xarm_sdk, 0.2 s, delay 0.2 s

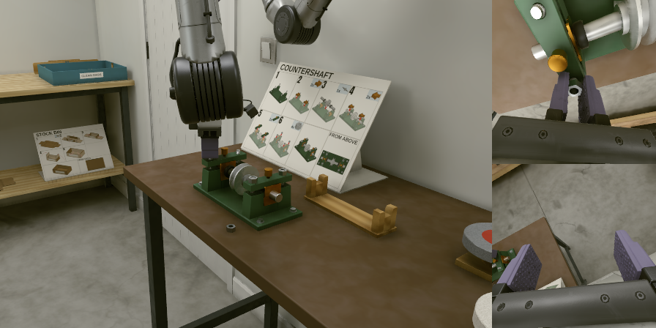R 593 -162 454, 25 72 -64, 94 -34 -1, 94. L 196 86 108, 0 0 -100, -85 52 0, 16. Base. Camera -651 594 437, 76 -55 -34, -58 -81 2
right.set_servo_cartesian([592.8, -161.8, 454.2, -179.1, -50.0, 69.6])
right.set_gripper_position(850)
left.set_servo_cartesian([195.8, 85.7, 107.5, -179.9, 0.1, -121.6])
left.set_gripper_position(146)
base.move(0.0, 0.0, 0.0)

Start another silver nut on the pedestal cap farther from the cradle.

right.set_servo_cartesian([592.8, -162.0, 454.6, -179.1, -50.0, 69.6])
left.set_servo_cartesian([196.1, 84.3, 107.5, -180.0, 0.1, -174.8])
left.set_gripper_position(3)
